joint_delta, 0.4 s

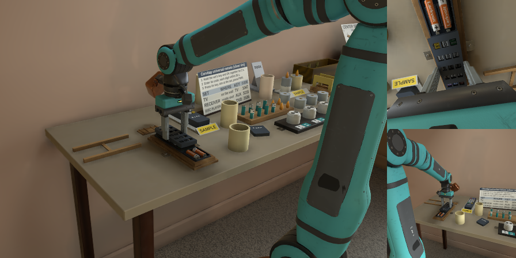R joints -26 -9 125 0 63 7, 482 203 45, 0 0 -100, -32 95 0, 56. Camera -440 479 470, 86 -31 -39, -33 -94 3

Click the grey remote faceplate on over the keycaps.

R499503505500493505489
